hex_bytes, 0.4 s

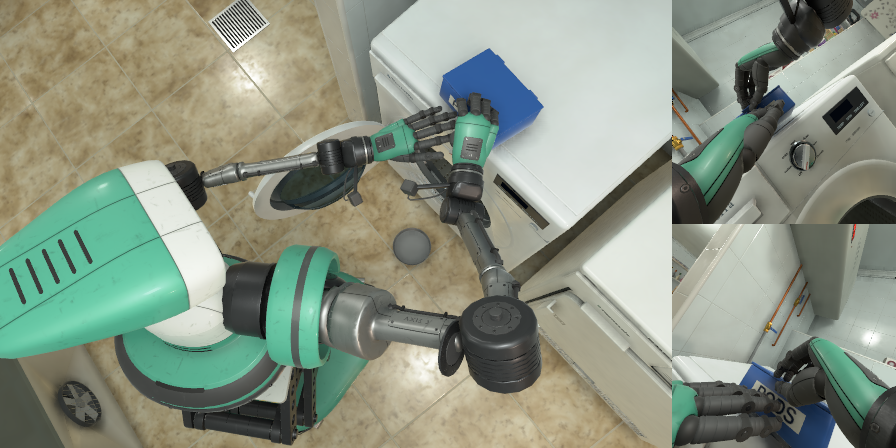R 110 964 444, 6 57 82, 20 -81 55, 2, tips 14 38 124, 24 53 124, 4 57 124, -13 56 122, -28 54 110. L 47 1082 403, 69 71 14, -69 71 -14, 28, tips 56 -104 74, 26 -141 100, 4 -153 102, -18 -144 99, -40 -123 85. Camera 1904, -14 97 22, 99 15 0

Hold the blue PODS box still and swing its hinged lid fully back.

7FC8017FE7F17FC7F3FFF8008008007FD7EE7ED8008008008008008008008008007E97D28268007FF7FFB3C800800800800800800800800800800800800800800800
